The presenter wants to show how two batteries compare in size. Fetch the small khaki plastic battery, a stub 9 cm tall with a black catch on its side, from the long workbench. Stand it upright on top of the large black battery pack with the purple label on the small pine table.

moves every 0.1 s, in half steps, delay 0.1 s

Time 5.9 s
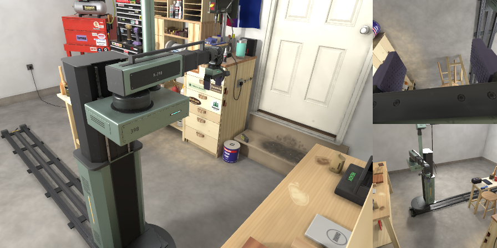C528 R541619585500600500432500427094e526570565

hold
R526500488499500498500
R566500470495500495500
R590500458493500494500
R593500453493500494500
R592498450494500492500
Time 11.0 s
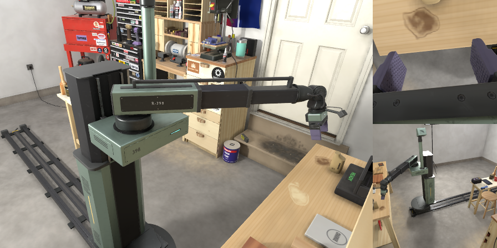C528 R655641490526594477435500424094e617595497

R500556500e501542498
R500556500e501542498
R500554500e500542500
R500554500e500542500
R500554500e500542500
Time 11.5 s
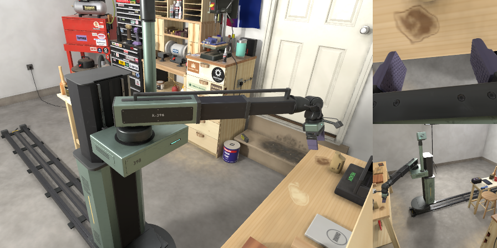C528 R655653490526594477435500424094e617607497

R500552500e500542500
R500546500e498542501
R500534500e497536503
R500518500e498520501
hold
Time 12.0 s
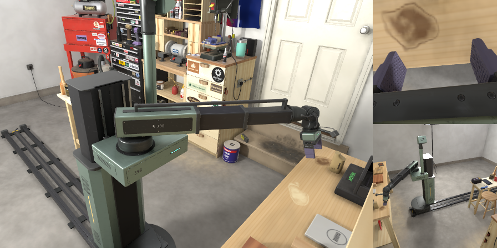C528 R655663490527593477435500424094e617617498

hold
R531500475500502500500
R563500449
R575502437500504500500
R568500440500504500466
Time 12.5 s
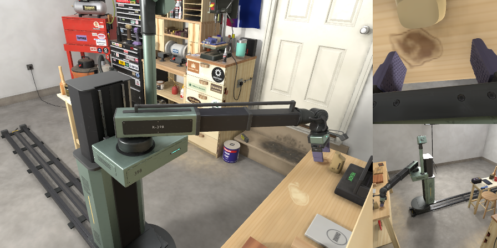C528 R666663481527593476434500425094e628617490

R554500452
R537500469
R517500484
hold
R500500500
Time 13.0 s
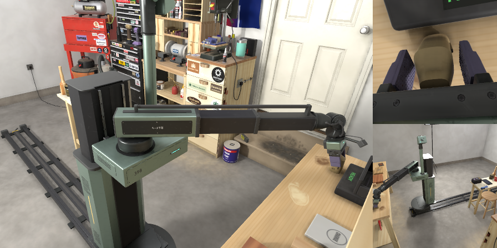C528 R675663474526593476433500426060e637617484

R500500500500500500460
R500500500500500500460
R500500500500500500460
R500500500500500500490
R500500500500500500490
R500500500500500500490
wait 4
R500496500
R500482500e498482501
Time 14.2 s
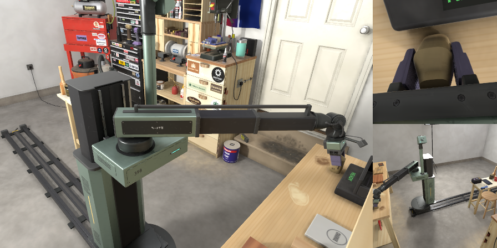C528 R675663474526593476433500426045e637617484

R500464500e498466501
R500454500e498458501
R500452500e498456501
R500458500e498460501
R498472499e498474501
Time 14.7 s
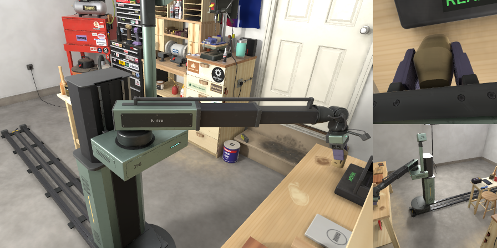C528 R675653474526593476433500426045e637606484

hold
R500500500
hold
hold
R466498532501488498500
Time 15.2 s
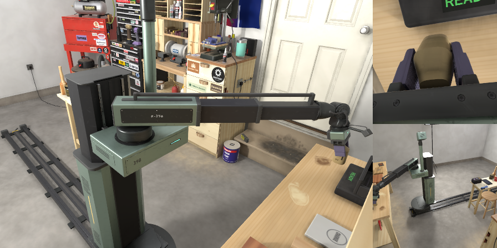C528 R675650474526593476433500426045e637605483

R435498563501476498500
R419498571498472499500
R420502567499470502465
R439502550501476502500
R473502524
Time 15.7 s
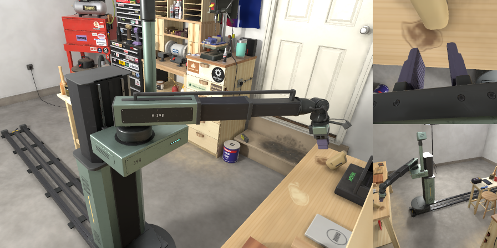C528 R657650489532593482452500412033e615605495

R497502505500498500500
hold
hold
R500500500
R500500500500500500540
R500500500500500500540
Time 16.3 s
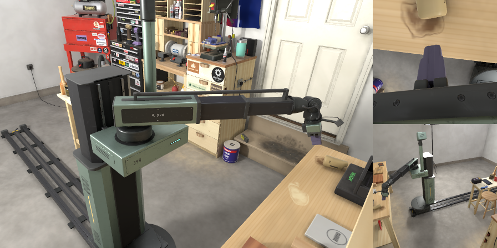C528 R655650491532593483454500411000e615605495

R500500500500500500540
R500500500500500500540
R500500500500500500540
R500500500500500500540
R500500500500500500540
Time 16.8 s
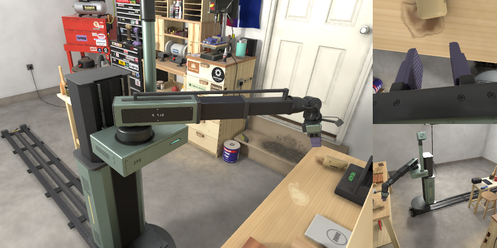C528 R655650491532593483454500411055e615605495

R500500500500500500539
hold
hold
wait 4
R501500498
R500500494 B500500501
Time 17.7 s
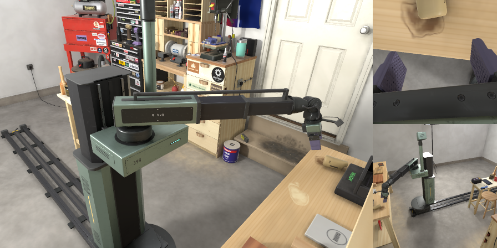C528 R655650491532593483454500411094e615605495

R498500491500502500500 B501500503
R499500487 B501500505
R501500482500502500500 B501500507
R500500477500504500500 B501500508
R499500475500504500500 B501500509
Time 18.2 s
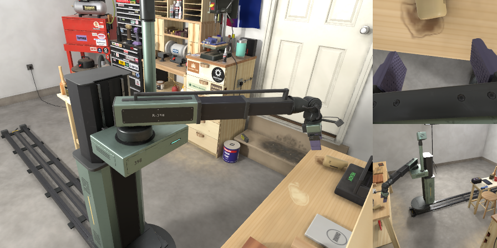C528 R655650491532593483454500411094e615605495

R500500471500504500500 B502500511
R499500467500504500500 B502500512
R498500462500506500500 B502500513
R498500460500506500500 B502500515
R499500458500506500500 B503500516
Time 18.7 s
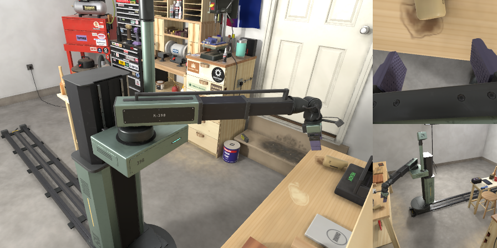C528 R655650491532593484454500411094e615605495

R498500452500508500500 B503500517
R497500449500508500500 B503499518
R497500449500508500500 B503499520
R499500444500508500500 B503500521
R499500444498508499500 B503500521
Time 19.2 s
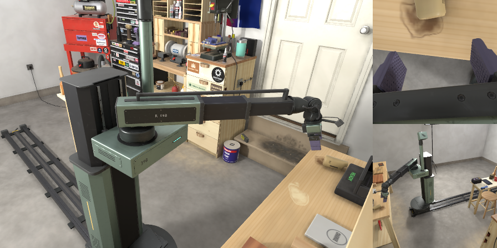C528 R655650491532593484454500411094e615605495

R497500441498508499500 B503500521
R498500439500510500500 B503499522
R498500437500510500500 B504499523
R496498437500510500500 B504500524
R500500438499510502500 B504499524
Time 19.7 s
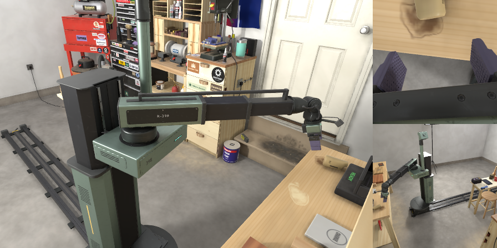C528 R655650491532593483454500411094e615605495

R498498437500510500500 B503499524
R497500435500510500500 B503499524
R498502437500510500500 B504499524
R499500435500508500500 B504499524
R498500437498508499500 B504499524
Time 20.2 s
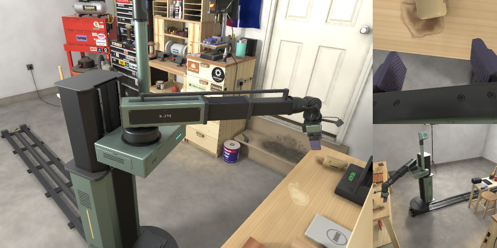C528 R655650491532593484454500411094e615605494

R498498439498510499500 B503499523
R500500440500510500500 B503498523
R498500439500510500500 B503499522
R499500444500508500500 B504499522
R500500446500508500500 B503498521
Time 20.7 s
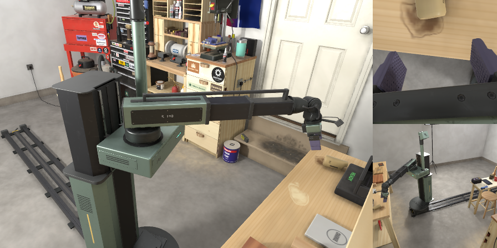C528 R655650491532593484454500411094e615605495

R498498446500508500500 B503499520
R499500450500508500500 B503499519
R502502455499508502500 B502498519
R498498452500508500500 B502499518
R501498459498506499500 B502499516
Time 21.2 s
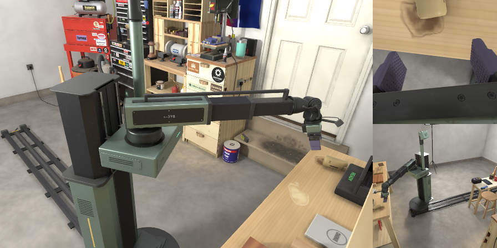C528 R655650491532593484454500411094e615605495

R500500463498506499500 B502499514
R500500463500506500500 B502499513
R500502469500504500500 B502499512
R499500473500504500500 B502499511
R500500477500504500500 B501499510
